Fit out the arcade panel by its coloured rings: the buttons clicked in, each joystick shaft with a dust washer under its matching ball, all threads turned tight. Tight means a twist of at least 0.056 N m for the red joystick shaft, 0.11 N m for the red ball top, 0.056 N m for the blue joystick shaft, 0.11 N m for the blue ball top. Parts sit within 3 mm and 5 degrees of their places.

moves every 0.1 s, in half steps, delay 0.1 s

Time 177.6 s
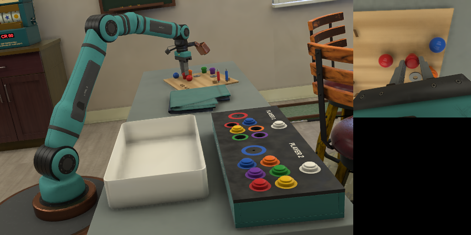C519 R497616779500600500451500587033

R499492498
R499470496
R501442490
R503410467500498500500
R505396442
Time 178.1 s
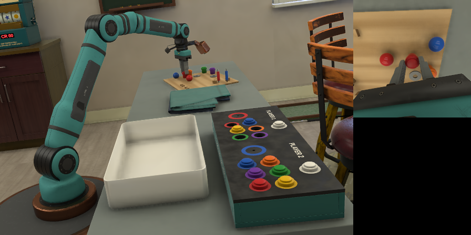C519 R497614779500600500451500587033

R511404407500496500500
R513424381
R516450360500496500500
R515472351
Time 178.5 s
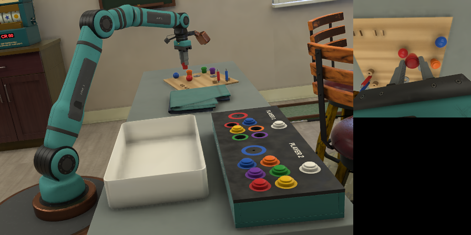C519 R498599768500600500450500587033

R517486348500496500500
R517492348
R517496348500496500500
R516496346
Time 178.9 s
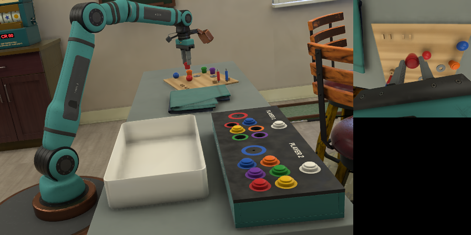C519 R501596745500600500448499586033

R516496346499496498500
R516496346
R516496346497496499500
R516498346498496501500
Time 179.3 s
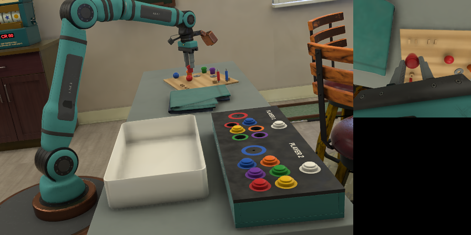C519 R505596721500600501447500585033

R516496346
R517496348500496500500
R517496348
R517496348499496498500
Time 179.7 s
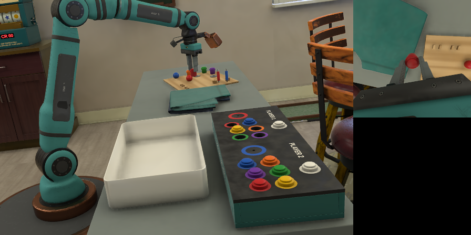C519 R508596698499600500445499584033

R516498346
R516496346499496498500
R516498346
R517496348498496501500
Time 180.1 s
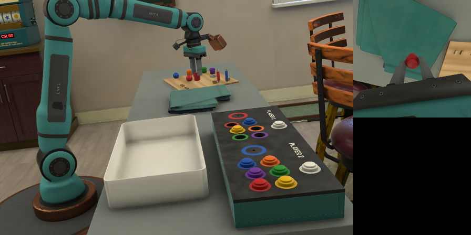C519 R510596677500600500444500583033

R517498348498496501500
R517498348
R516498346499496498500
R515496347499496498500
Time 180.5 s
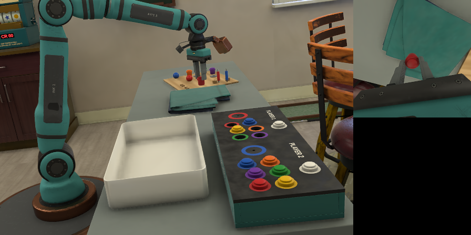C519 R514596654499600500442499582033

R517496348
R517498348498496501500
R517498348
R517498348498496501500
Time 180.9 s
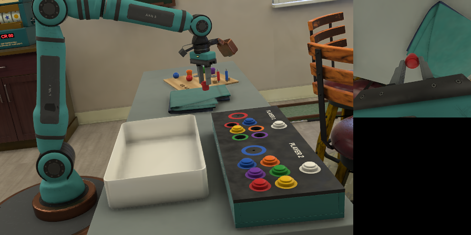C519 R517596627500600501441499580033

R516498349
R516498349499496498500
R517498348
R519496349499496498500
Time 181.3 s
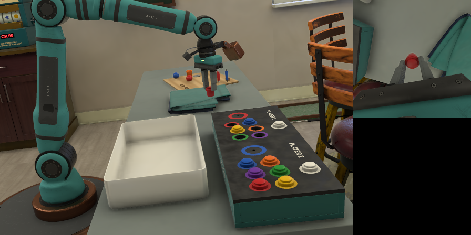C519 R520596603499600501439499579033

R519496349
R517496350498496501500
R516498349
R517498348498496501500
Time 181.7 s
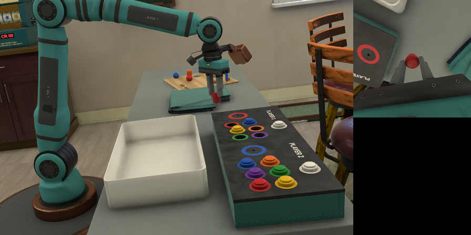C519 R523596580500600501438499578033

R517498348
R517496350499496498500
R516500353499496498500
R515502359
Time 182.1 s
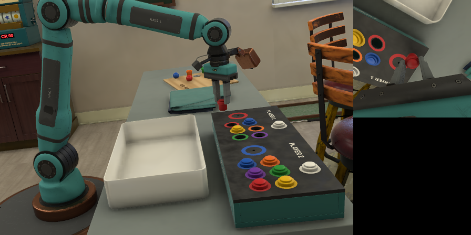C519 R527596556499600501436499577033

R513510381497496499500
R510514410
R505514446
hold
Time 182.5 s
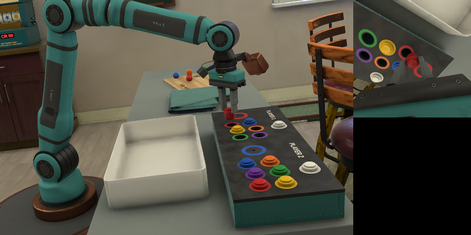C519 R529597538500600501435499576033

hold
hold
hold
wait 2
R496498505
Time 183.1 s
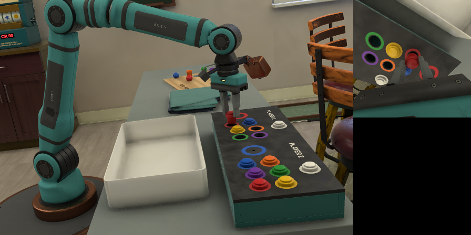C519 R530599533500600500434500575033

hold
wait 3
R499500503
R499506503
R499512503
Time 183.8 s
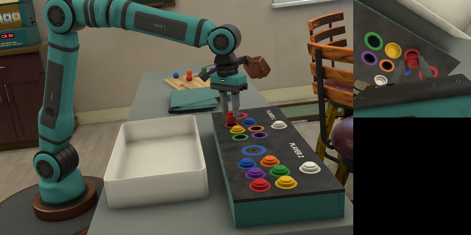C519 R529599533500600500434500575033

R498518501
R498528501
R498538501
R497544502
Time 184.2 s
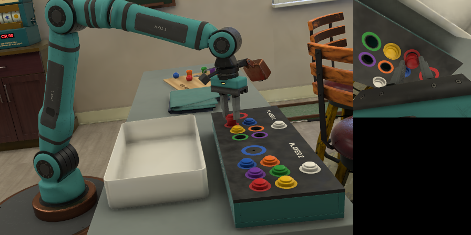C519 R530602533500600500434500575033

R498546501
R498538501
R498540501
R498542501
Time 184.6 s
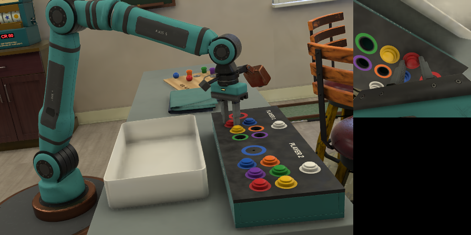C519 R529606533500600499434501575033

R498538501
R499516503
R499496503
R499490503
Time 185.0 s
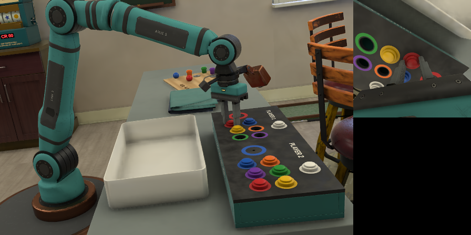C519 R530606533501600499434501575033

hold
R498488504
hold
hold
R498488504503498501511
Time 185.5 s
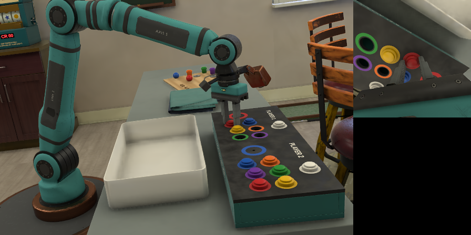C519 R530606533500600499434501575033

hold
hold
hold
R498484501
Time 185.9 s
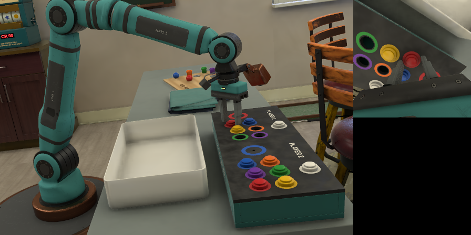C519 R530605533500600500434500575044

R499456506
R499438532500502500500
R502438575
R503454618500504500500
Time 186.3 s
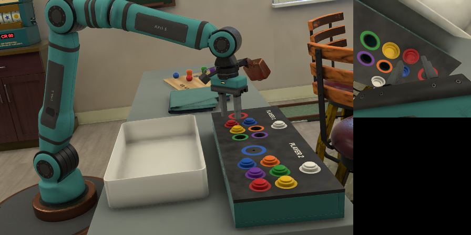C519 R530600535500600500434499575044

R503472644
R504486655500504500500
R503494658
R501496659500504500500
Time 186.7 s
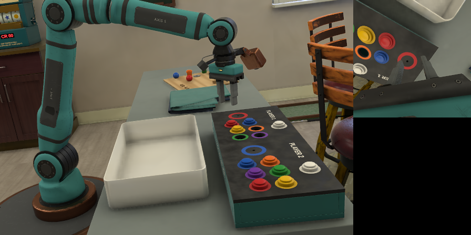C519 R530595557499600500435500576044

R501496659
R502498661500504500500
R504498660502504499500
R504498660
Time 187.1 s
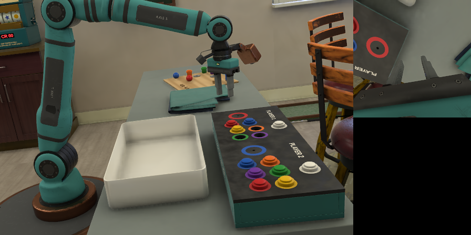C519 R531595581499600499437500578044

R504496660502504499500
R504496660
R504496660502504499500
R504498660
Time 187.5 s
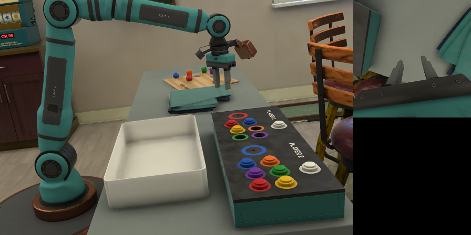C519 R532595606499600499438500579044

R503498658502504499500
R503498658
R503498658500504500500
R504498660
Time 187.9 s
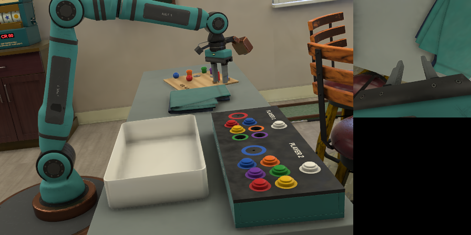C519 R532595631500600500440500580044

R504498660500504500500
R503498658
R503498658502504499500
R503498658
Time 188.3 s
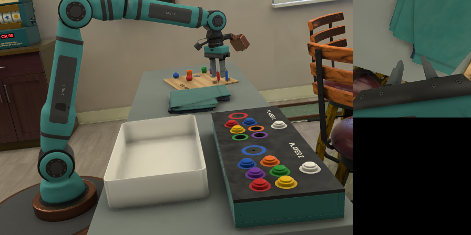C519 R533595656500600499441501581044

R503498658503504501500
R503498658
R505498657503504501500
R505498657502504499500
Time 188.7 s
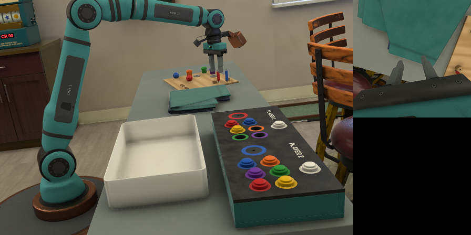C519 R533595680500600499443500582044

R505496657502504499500
R503498658
R503496658500504500500
R502498656
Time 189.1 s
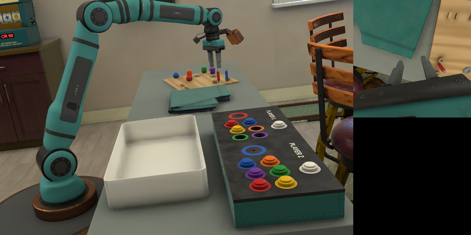C519 R534595705500600499444500583044

R504498655502504499500
R504498655503504501500
R504496655
R505498657503504501500
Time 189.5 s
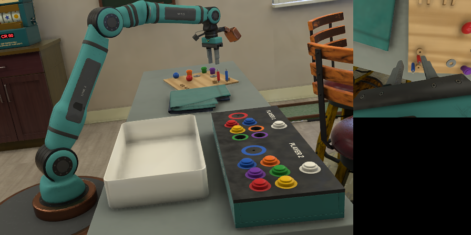C519 R535595730500600499446500584044

R505498657
R503498658500504500500
R504498655
R502502656500504500500
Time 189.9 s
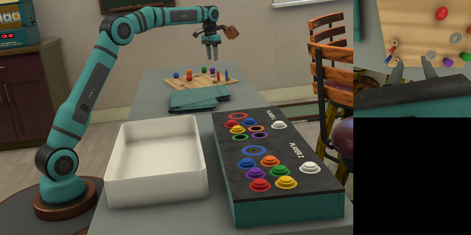C519 R535595755500600500448500585044

R503508654
R503524646502504499500
R502550635
R502570606500504500500
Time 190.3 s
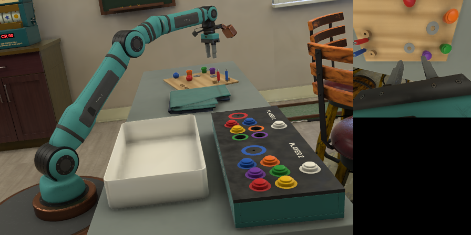C519 R536597779500600499449500586044

R501580571500504500500
R500566536
hold
R497514502
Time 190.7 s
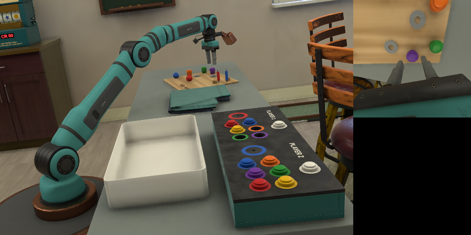C519 R536609790500600499451501587044

hold
R499500498
hold
hold
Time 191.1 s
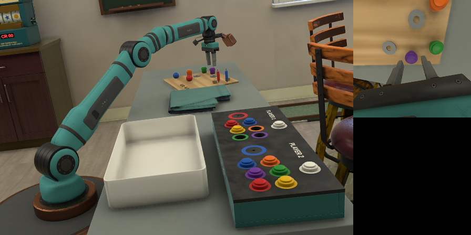C519 R536611791500600499451500587044

hold
R498496497
R498494494
hold
R498494494
hold
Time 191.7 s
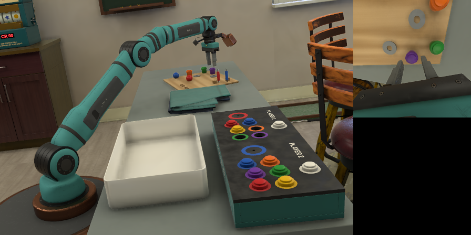C519 R536610790500600499451500587044

hold
R498512497
R498524497
R498532497
R499528498
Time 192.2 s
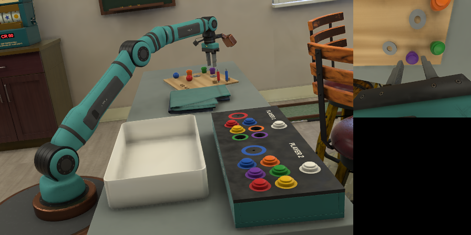C519 R536612790500600499451500587044

R498518497
hold
hold
hold
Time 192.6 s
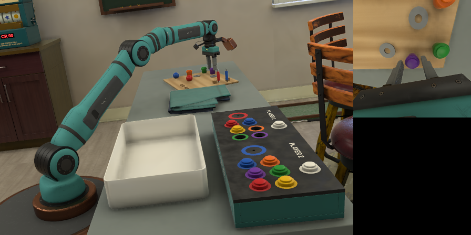C519 R536616790500600499451500587044

hold
R499498498500500500460
R499496498500500500460
R499496498500500500466
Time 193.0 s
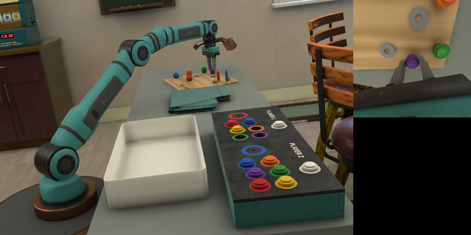C519 R536616790500600499451500587034

hold
R498482497
R498456497
R498424482
R500396460
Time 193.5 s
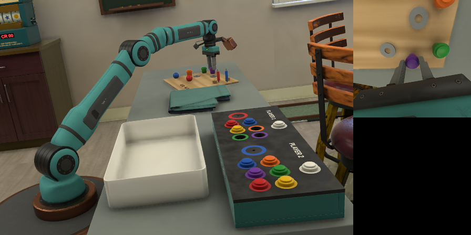C519 R536615790500600499451501587033

R501390428
R501400396
R502426372
R501450356
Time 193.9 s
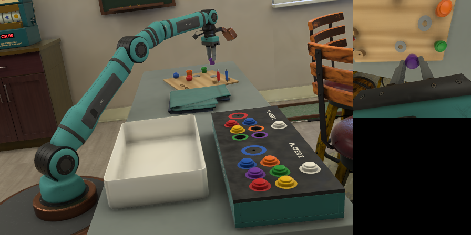C519 R537600782500600499451500587033

R501470349
R501484344
R501492344
R501496344
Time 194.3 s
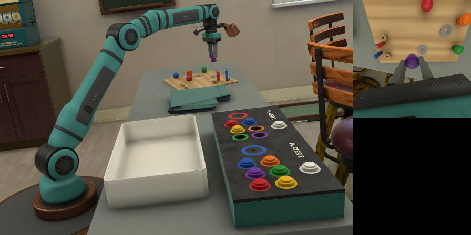C519 R537594762500600500451500587033

R501496344
R501496344500500500500
R503496343
R501496344
